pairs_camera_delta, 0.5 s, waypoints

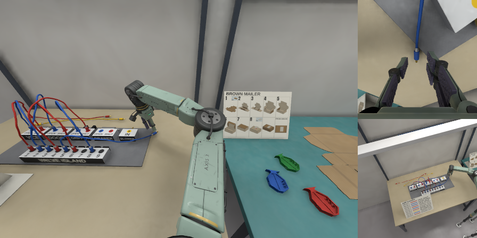R -161 46 724, 14 72 68, -73 -39 56, 39. Base. Camera 517, 0 -82 -57

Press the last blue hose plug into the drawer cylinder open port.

position x=+2 y=+12 z=+9 rotation rx=-5.1 ry=-2.2 rz=+4.4 grip=-16 | base forward=+0 left=+0 turn_left=+0.0
